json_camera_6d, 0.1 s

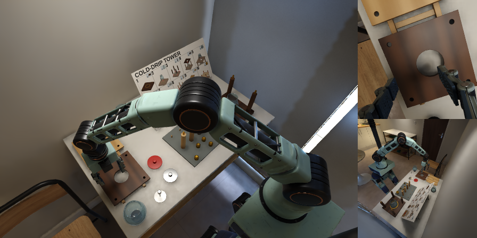R -259 213 869, -1 59 81, 80 -48 36, 74. Base. Camera 914, 1 -60 -80
{"arm": {"position": [-0.259, 0.213, 0.869], "rotation": [-0.597, -0.652, 0.469, 0.802, -0.477, 0.359], "gripper": 0.074}, "base": [0.000, 0.000, 0.000]}

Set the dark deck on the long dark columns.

{"arm": {"position": [-0.279, 0.233, 0.876], "rotation": [-0.646, -0.617, 0.450, 0.763, -0.510, 0.396], "gripper": 0.074}, "base": [0.000, 0.000, -0.001]}
